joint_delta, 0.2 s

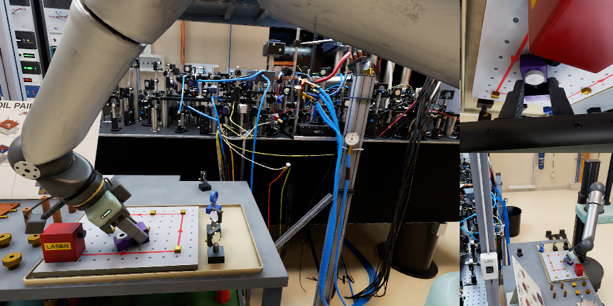R joints 27 62 -1 75 -32 67 139, 489 -356 41, -49 -30 -82, 53 -85 0, 31. Torso joints 505. Camera 357 80 334, -12 -96 -27, -99 11 4

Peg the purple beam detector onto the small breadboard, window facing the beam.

R504486503508505497494469
